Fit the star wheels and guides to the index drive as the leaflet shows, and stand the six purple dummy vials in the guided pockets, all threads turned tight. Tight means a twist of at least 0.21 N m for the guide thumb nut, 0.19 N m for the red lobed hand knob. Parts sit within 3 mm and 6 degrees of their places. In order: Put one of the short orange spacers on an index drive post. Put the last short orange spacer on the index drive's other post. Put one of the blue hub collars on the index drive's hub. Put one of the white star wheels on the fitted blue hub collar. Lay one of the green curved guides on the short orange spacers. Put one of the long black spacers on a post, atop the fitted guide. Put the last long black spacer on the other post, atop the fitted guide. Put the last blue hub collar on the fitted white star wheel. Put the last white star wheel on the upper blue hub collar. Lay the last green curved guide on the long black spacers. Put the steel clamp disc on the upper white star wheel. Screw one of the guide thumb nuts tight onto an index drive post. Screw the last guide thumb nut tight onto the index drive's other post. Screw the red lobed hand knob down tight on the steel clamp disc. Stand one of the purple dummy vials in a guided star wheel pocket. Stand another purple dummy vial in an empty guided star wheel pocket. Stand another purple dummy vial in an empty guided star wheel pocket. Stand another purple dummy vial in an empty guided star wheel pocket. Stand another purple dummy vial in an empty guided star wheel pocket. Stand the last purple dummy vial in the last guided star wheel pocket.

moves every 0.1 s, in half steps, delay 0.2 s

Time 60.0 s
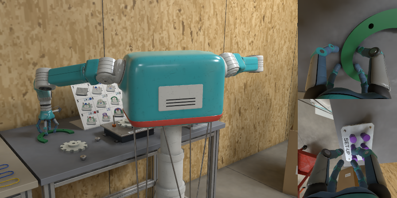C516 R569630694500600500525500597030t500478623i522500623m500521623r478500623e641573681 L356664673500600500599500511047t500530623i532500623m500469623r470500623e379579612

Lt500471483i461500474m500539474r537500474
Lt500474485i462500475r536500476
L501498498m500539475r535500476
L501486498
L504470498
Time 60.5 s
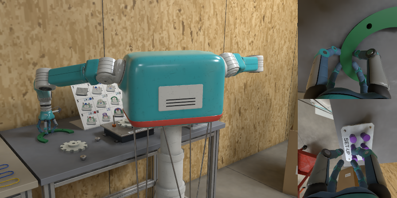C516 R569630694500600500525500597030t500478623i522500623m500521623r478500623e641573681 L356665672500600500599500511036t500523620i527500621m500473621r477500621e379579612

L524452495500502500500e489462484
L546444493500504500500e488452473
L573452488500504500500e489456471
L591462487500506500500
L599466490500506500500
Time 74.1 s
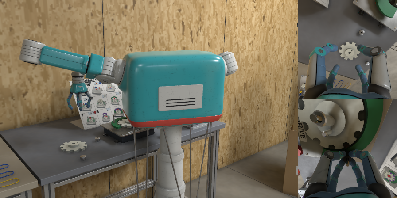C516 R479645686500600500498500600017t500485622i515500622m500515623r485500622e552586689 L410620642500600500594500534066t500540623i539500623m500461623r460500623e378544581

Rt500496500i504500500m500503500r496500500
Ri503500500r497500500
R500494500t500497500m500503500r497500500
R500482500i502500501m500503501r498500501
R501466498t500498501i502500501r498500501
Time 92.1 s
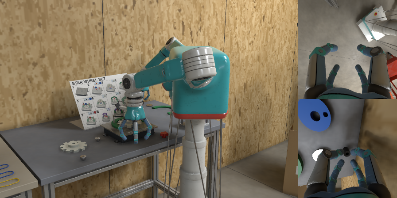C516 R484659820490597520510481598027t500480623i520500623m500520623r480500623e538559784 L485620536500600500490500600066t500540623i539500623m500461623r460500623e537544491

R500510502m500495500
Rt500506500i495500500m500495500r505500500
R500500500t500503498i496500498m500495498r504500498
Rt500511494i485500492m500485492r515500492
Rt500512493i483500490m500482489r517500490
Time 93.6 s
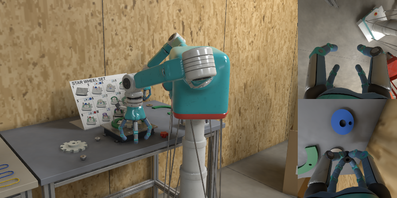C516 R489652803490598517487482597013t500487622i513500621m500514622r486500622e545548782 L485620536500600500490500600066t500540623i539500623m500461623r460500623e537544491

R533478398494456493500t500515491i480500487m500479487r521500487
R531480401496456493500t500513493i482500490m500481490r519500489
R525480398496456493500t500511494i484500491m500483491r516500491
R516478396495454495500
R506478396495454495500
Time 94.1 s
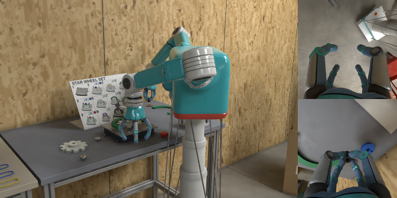C516 R498646773491599509444488582013t500487622i513500621m500514622r486500622e550539780 L485620536500600500490500600066t500540623i539500623m500461623r460500623e537544491

R492478397495454497500i485500491m500484491
R477478398493454497500
R468478401493456497500
R458480403496458499500
R453480406496458499500
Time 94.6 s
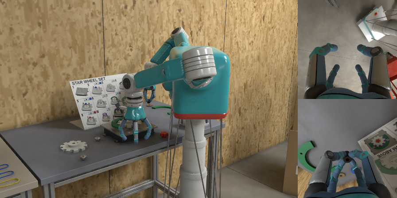C516 R494641747491600501416492554014t500487622i513500621m500514622r486500622e546544781 L485620536500600500490500600066t500540623i539500623m500461623r460500623e537544491

R451480406496458499500e425556502
R449480407496458501500
R449480407495458503500
R451480406495458503500
R451480406495458503500
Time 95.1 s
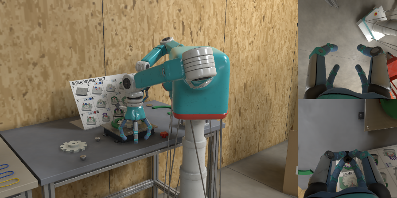C516 R480635719492599493401493513014t500487622i513500621m500514622r486500622e525559781 L485620536500600500490500600066t500540623i539500623m500461623r460500623e537544491

R449480407497458503500
R449480407497458503500
R451480406495458505500
R451480408495458505500
R451478408495458505500
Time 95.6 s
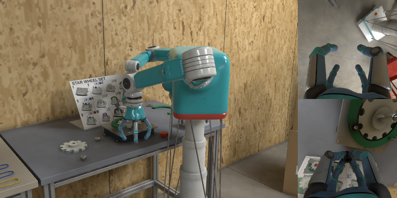C516 R467631695493599487403490478014t500487622i513500621m500514622r486500622e501571768 L485620536500600500490500600066t500540623i539500623m500461623r460500623e537544491

R451478406495458507500e431506431
R451480408495460507500e436500426
R452484412495460507500
R458490421495464507500
R474504448495478505500
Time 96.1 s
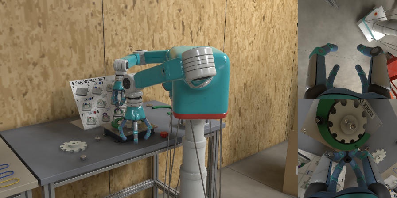C516 R452626668494598480422483440014t500487622i513500621m500514622r486500622e482573749 L485620536500600500490500600066t500540623i539500623m500461623r460500623e537544491

R491518479497490503500
R499518496
R500508500500500502500
hold
R502498500
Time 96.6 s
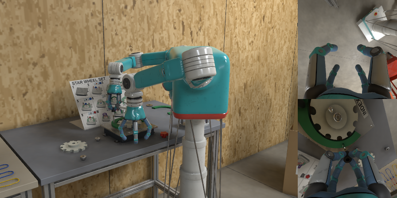C516 R450629663494597478427480435014t500487622i513500621m500514622r486500622e479576743 L485620536500600500490500600066t500540623i539500623m500461623r460500623e537544491

hold
hold
R502500500504500499500
R502502500506500499500
R502504500510500498500
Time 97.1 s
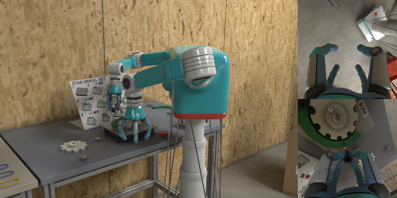C516 R450630663494598480427482434014t500487622i513500621m500514622r486500622e479576742 L485620536500600500490500600066t500540623i539500623m500461623r460500623e537544491

R503504497512500499500
R503502497508500500500
R502500500506500499500
R502500500
R502500500502500500500
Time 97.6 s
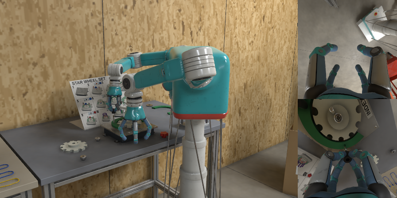C516 R450631663495599487427488433014t500487622i513500621m500514622r486500622e477575739 L485620536500600500490500600066t500540623i539500623m500461623r460500623e537544491

R502498500
hold
hold
hold
R502506500
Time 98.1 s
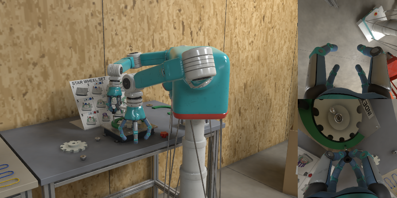C516 R450631663495599488427488433014t500487622i513500621m500514622r486500622e477575738 L485620536500600500490500600066t500540623i539500623m500461623r460500623e537544491

R500514498
R500516498
R502514500
R502508502
hold
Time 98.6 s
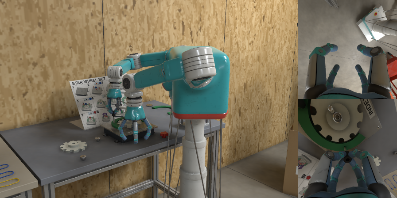C516 R450635663495599488427488433014t500487622i513500621m500514622r486500622e477577738 L485620536500600500490500600066t500540623i539500623m500461623r460500623e537544491

hold
R500508500
R502520500
R502530500
R502534500
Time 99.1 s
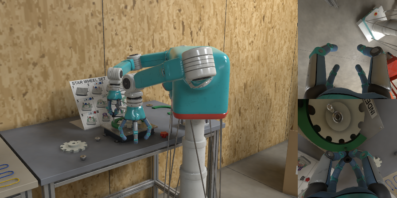C516 R450638663495599488427488433014t500487622i513500621m500514622r486500622e477579738 L485620536500600500490500600066t500540623i539500623m500461623r460500623e537544491

R502526500
R502516500t500508496i488499494m500488494r512499494
R502508500t500503499i496500498m500496498r504500498
R502502500t500499500i501500500m500501500r499500500
Rt500498500i502500500m500502500r498500500
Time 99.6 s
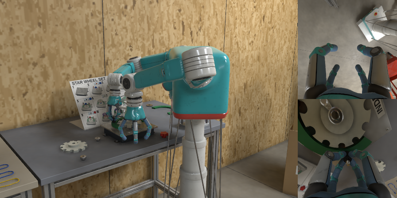C516 R450644663495599488427488433015t500486623i513500622m500515622r485500622e478582737 L485620536500600500490500600066t500540623i539500623m500461623r460500623e537544491

Rt500497500i503500500m500503500r497500500
Rt500497500i503500500m500503500r497500500
hold
Rt500497500i503500500m500503500r498500500
R500496502t500497500i503500501r498500500
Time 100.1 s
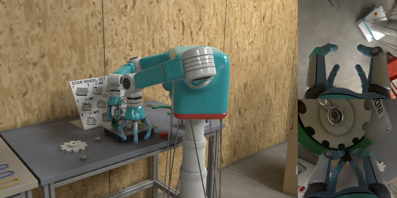C516 R450644663495599488427488433022t500483623i517500622m500518622r482500622e478582737 L485620536500600500490500600066t500540623i539500623m500461623r460500623e537544491

R500480502i503500501
R503462503m500502501r498500501
R513452524500506500500i502500501
R527452547502512498500t500499501
R538470571502516498500
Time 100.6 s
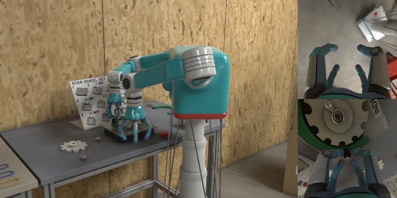C516 R452637666495599488425489435028t500480623i520500623m500521623r479500623e478579740 L485620536500600500490500600066t500540623i539500623m500461623r460500623e537544491

R548490586502520498500t500495500i505500500m500504500r496500500e549480581
R551502593501522496500t500487500i513500500m500513500r487500500
R551504593501522496500t500482500i518500500m500518500r482500500
R551504593501522496500
R551504593502522498500
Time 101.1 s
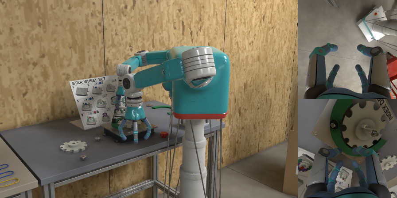C516 R465635690496599490413491451056t500465624i534500623m500534623r466500623e492574760 L485620536500600500490500600066t500540623i539500623m500461623r460500623e537544491

R551504591502522498500
R551502591503522495500
R551502593503520495500
R551502593502520498500
R551504593502522498500
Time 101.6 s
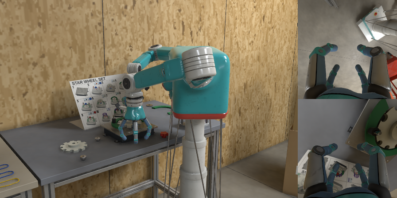C516 R477637713497600492406494468066t500460623i539500623m500540623r461500623e515565777 L485620536500600500490500600066t500540623i539500623m500461623r460500623e537544491

R551504591503522497500
R551502591503522497500
R551502593502522498500
R549504593502522498500
R544504595502522498500
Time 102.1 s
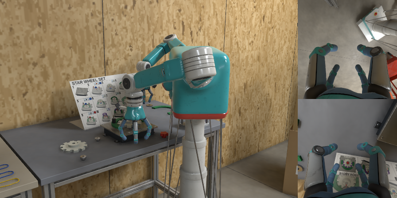C516 R490638739497600495401497488066t500460623i539500623m500540623r460500623e540549782 L485620536500600500490500600066t500540623i539500623m500461623r460500623e537544491

R528504600502524498500
R513504604503524497500
R494504602503524497500
R477504599503526497500
R457504593502526498500
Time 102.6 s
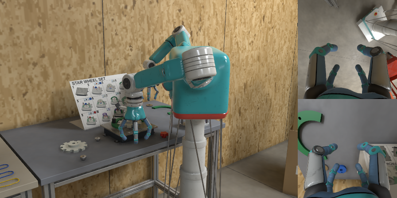C516 R495640769498600497401499513066t500460623i539500623m500540623r460500623e550539780 L485620536500600500490500600066t500540623i539500623m500461623r460500623e537544491

R443506586502522498500
R436506582504522499500
R437512577504522499500
R450536560502516500500
R468560540502510500500e456554504
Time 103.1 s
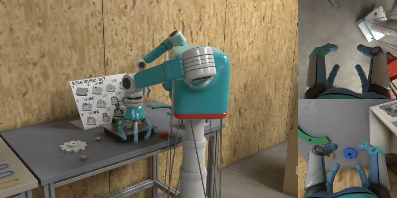C516 R481643790500600499405500532066t500460623i539500623m500540623r460500623e542549782 L485620536500600500490500600066t500540623i539500623m500461623r460500623e537544491

R486556521e467540501
R495536507502502502500e482522500
R502518500
R502506498
R502502500
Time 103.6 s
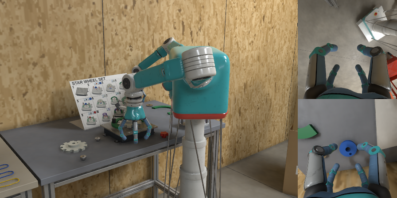C516 R477655795500600500407500537066t500460623i539500623m500540623r460500623e534558783 L485620536500600500490500600066t500540623i539500623m500461623r460500623e537544491

hold
hold
hold
R500510500
R500522498
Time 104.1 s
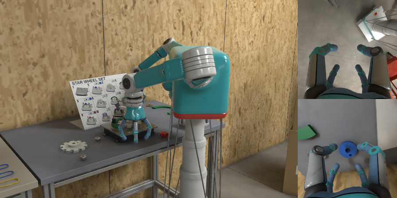C516 R477655795500600500407500537066t500460623i539500623m500540623r460500623e534559783 L485620536500600500490500600066t500540623i539500623m500461623r460500623e537544491

R500534498
R500540498500498500500
R500532498
R500520500t500505500i496500500m500496500r504500500
R500510500i495500500m500495500r505500500
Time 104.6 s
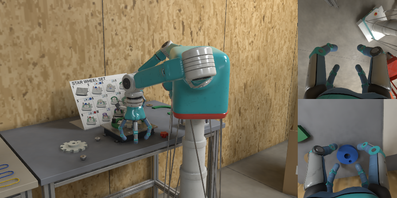C516 R476664795500600500407500536066t500460623i539500623m500540623r460500623e531564783 L485620536500600500490500600066t500540623i539500623m500461623r460500623e537544491

Rt500506500i495500500m500495500r505500500
R502502500t500506500i495500500m500495500r505500500
Ri495500500m500495500r505500500
Rt500504499i494500499m500494499r506500499
Rt500510497i485500496m500485496r514500496
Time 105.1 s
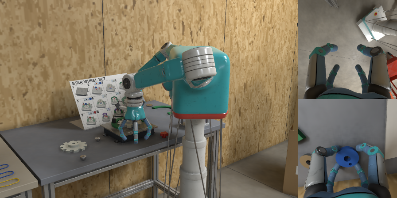C516 R476665794499600500407499536054t500468624i535500623m500535623r466500623e531565783 L485620536500600500490500600066t500540623i539500623m500461623r460500623e537544491

R504498501t500515494i479500493m500477492r521500492
R504484501t500514495i482500494m500479493r520500493
R503468497500496500500t500512496i484500495m500482494r518500494
R516454478500476500500t500511496i485500495r517500494
R536450459500452498500m500483495r516500495
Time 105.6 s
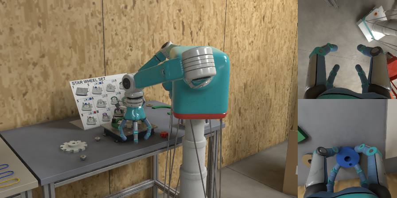C516 R477661794499600500406499533050t500470623i532500623m500533623r468500623e532563783 L485620536500600500490500600066t500540623i539500623m500461623r460500623e537544491

R552456439500430500500t500510497i486500496m500484495
R563466425498414500500
R564472418498406498500t500511497m499483495
R556472420500404498500m499483495
R543472419500404500500
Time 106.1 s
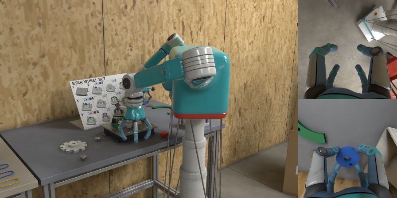C516 R490652778500600500405500469050t500469623i532500623m500533623r468500623e543549782 L485620536500600500490500600066t500540623i539500623m500461623r460500623e537544491

R528472416498406500500
R510474414498406498500t500510496i487500496m499485495r515500495
R491474414500406498500t500509497m499485496r514500496
R471474414500406500500i488500497m499486496
R456472413500406500500t500511497i486500496m499484495r515500495
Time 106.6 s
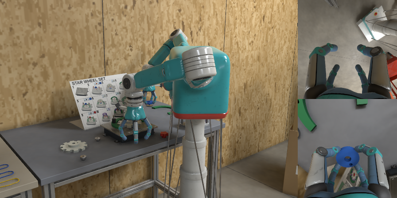C516 R495645752500600500474500403050t500469623i532500623m500533623r468500623e545545782 L485620536500600500490500600066t500540623i539500623m500461623r460500623e537544491

R449472411500406498500m499483495r516500495e435544502
R449472409498408498500t500511496i485500495m499483494
R453472406498408500500m499483495
R460474402500406500500i486500495m499484495r515500495
R468474401500406500500i486500496m499484495
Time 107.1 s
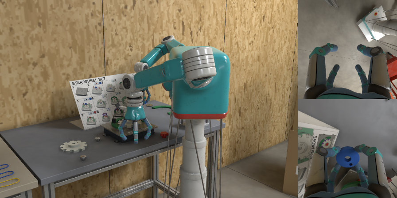C516 R482638727500600500559500419050t500469623i532500623m500533623r468500623e527557781 L485620536500600500490500600066t500540623i539500623m500461623r460500623e537544491

R474472399500406500500i485500495m499483494r517500494
R479472398500406500500t500512496i484500495m499481494r518500494
R483472395498406500500m498481494e407520443
R487474396498408500500i483500495m498481494e409510432
R487474396500408500500m498481494e411510423
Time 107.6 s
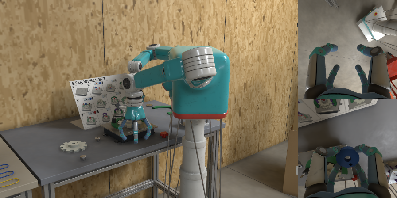C516 R476631702500600500599500487050t500470623i532500623m500533623r469500623e502567769 L485620536500600500490500600066t500540623i539500623m500461623r460500623e537544491

R489474396500406500500i484500495m498481494
R487472396500408500500m498482494
R488476400500412500500m498482494
R490482410500420500500m498482494
R496502444498448500500m498482494
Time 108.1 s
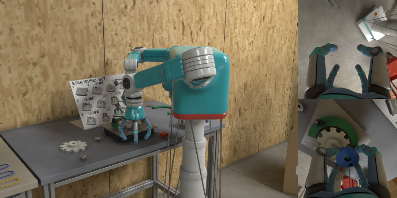C516 R473625674500600500574500567050t500470623i532500623m500533623r469500623e480568746 L485620536500600500490500600066t500540623i539500623m500461623r460500623e537544491

R499518478498478500500m498482494
R501516496498494500500m498482494
R502506498m498482494
R502502498m498482494
R502500500500500500500m498482494
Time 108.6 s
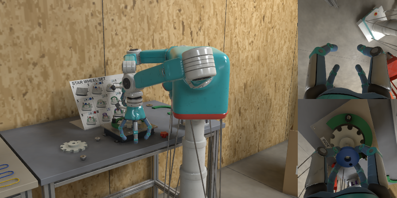C516 R472627666500600500555500583050t500470623i532500623m500533623r469500623e476570739 L485620536500600500490500600066t500540623i539500623m500461623r460500623e537544491

Rm498482494r517499494
Rm497482494
Rm497482494
Rm497482494
R500498500500498500500i484499495m497482494
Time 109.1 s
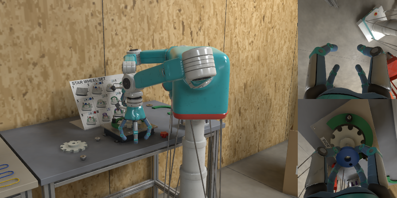C516 R472628666500600500555500583050t500470623i532500623m500533623r469500623e476570739 L485620536500600500490500600066t500540623i539500623m500461623r460500623e537544491

R498508500502496500500i484499495m497482494r517499494
R498518498502494500500i484499495m497482494r517499494
R499522496i484499495m497482494r517499494
R500524498498498502500i484499495m497482494r517499494
R500524500i484499495m497482494r517499494
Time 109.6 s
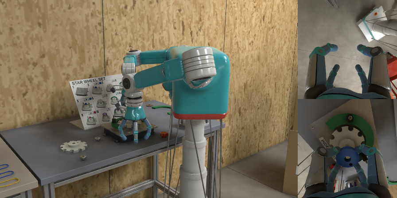C516 R471632666500600500553500585050t500470623i532500623m500533623r469500623e476572738 L485620536500600500490500600066t500540623i539500623m500461623r460500623e537544491

R502520500500498500500i484499495m497482494r517499494
R502510500i484499495m497482494
Ri484499495m497481494r518499494
Ri484499495m497481494r518499494
Ri484499495m497481494r518499494
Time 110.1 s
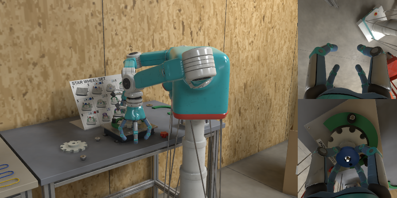C516 R471636666500600500552500586050t500470623i532500623m500532623r469500623e476575738 L485620536500600500490500600066t500540623i539500623m500461623r460500623e537544491

R502500500i484499495m497482494r518499494
R502514500i484499495m497482494r518499494
R502530500i484499495m497482494r518499494
R500534502i484499495m497482494r518499494
R500528502t500509497i488499496m497486496r514499496
R502516500t500503499i496500499m499495499r505500499
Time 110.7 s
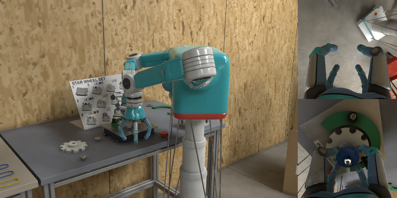C516 R471642666500600500552500585050t500469623i532500623m500533623r469500623e477578738 L485620536500600500490500600066t500540623i539500623m500461623r460500623e537544491

R502506500t500499500i501500500m500501500r499500500
Rt500498500i502500500m500502500r498500500
Rt500497500i503500500m500503500r497500500
Rt500496500i504500500m500504500r496500500
Rt500494500i505500500m500505500r495500500
Rm500503500
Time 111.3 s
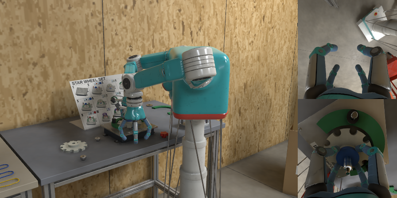C516 R471644666500600500552500586056t500466623i535500623m500536623r466500623e477580737 L485620536500600500490500600066t500540623i539500623m500461623r460500623e537544491

R502494500
R502480500
R500462502500502500500
R501440512500510500500
R504426528500524500500
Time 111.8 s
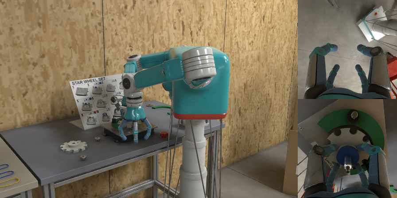C516 R471641666500600500552500585064t500461623i539500623m500539623r461500623e477578738 L485620536500600500490500600066t500540623i539500623m500461623r460500623e537544491

R507446558500550500500t500505499i493500499m500493499r507500499
R509474586500574500500t500502500i498500500m500498500r502500500
R510494602500586500500t500506500i491500499m500491499r509500499
R510500602500588500500t500499501i501500501m500501501r499500501
R511502596500584500500
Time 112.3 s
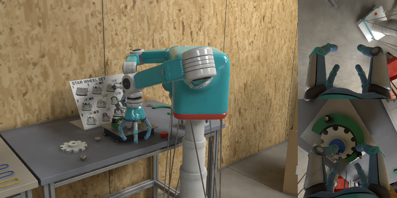C516 R473630683500600500588501548057t500464623i535500622m500535623r465500623e486570755 L485620536500600500490500600066t500540623i539500623m500461623r460500623e537544491

R509500588500576500500
R507500568500558500500t500499500m500502500r498500500
R506500544502538500500
R502498520502518500500
R501498506500506500500
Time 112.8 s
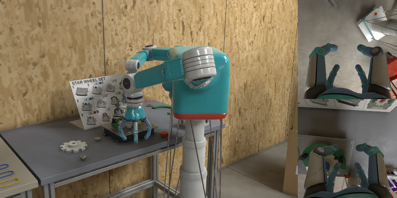C516 R474630703499600499600501491060t500463623i536500623m500536623r464500623e503566770 L485620536500600500490500600066t500540623i539500623m500461623r460500623e537544491

hold
hold
B500500499
B500500491
B500500476
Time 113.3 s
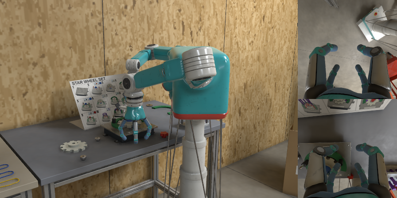C516 R475630704500600500599500485060t500463623i536500623m500537623r464500623e503566771 L485620536500600500490500600066t500540623i539500623m500461623r460500623e537544491

B500500458
R503498503 L500496502 B500499445
L499498502 B500498437
B501497433
R502498499 L500498500 B501495434
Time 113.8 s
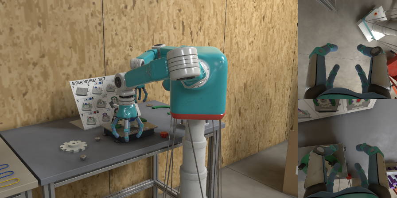C516 R484630714499600500596500473060t500463623i536500623m500537623r464500623e525566776 L473620545500600500503500600066t500540623i539500623m500461623r460500623e515544494

B501494441
B500492453
B500490470
R499496498 B501489485
R496498498 L501498497
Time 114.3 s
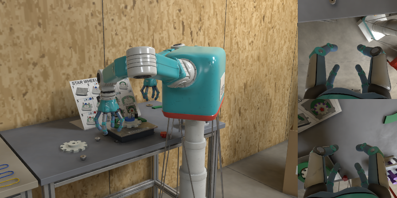C516 R502630725499600500588501453060t500463623i536500623m500537623r464500623e551566778 L455620563500600500524500597066t500540623i539500623m500461623r460500623e488544503

hold
R503496498
hold
hold
hold
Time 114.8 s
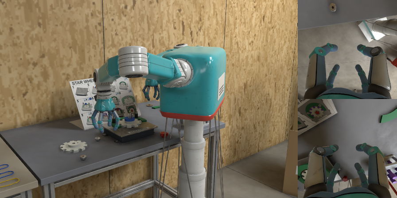C516 R502630726499600500588500452060t500463623i536500623m500537623r464500623e552566778 L453620564500600500525500597066t500540623i539500623m500461623r460500623e487544504

hold
hold
hold
L490504514 B500500500
L476510529500498500500
